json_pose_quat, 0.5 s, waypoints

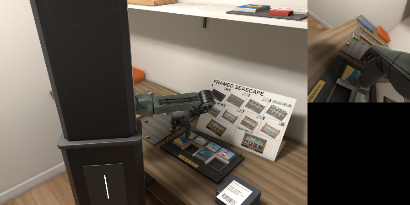R 209 -320 72, 1 0 -100, 81 58 1, 40, tips 19 16 149, 19 97 150, 8 53 78, -13 51 69. Base. Camera -776 -137 782, 88 -5 -47, -7 -100 -3
{"arm": {"position": [0.209, -0.320, 0.072], "rotation": [0.004, 0.457, 0.890, 0.002], "gripper": 0.040, "thumb": [0.019, 0.016, 0.149], "index": [0.019, 0.097, 0.150], "middle": [0.008, 0.053, 0.078], "ring": [-0.013, 0.051, 0.069]}, "base": [0.000, 0.000, 0.000]}

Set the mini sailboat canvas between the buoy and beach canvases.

{"arm": {"position": [0.336, -0.305, 0.081], "rotation": [0.005, 0.686, 0.727, 0.001], "gripper": 0.042, "thumb": [0.019, 0.014, 0.149], "index": [0.019, 0.098, 0.150], "middle": [0.008, 0.053, 0.089], "ring": [-0.013, 0.048, 0.079]}}
